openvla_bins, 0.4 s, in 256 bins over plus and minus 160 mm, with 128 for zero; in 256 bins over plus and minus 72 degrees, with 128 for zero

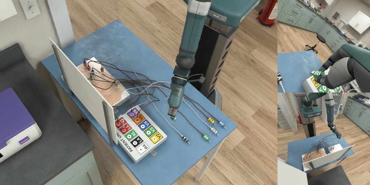R 147 98 1214, -7 77 64, -38 57 -73, 0, tips 15 36 124, 16 59 125, 6 45 64. Base. Camera 1199, 1 -55 -83

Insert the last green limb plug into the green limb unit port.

47 130 113 146 97 133 0 128 128 128 128 127 128 128 129 127 128 128 128
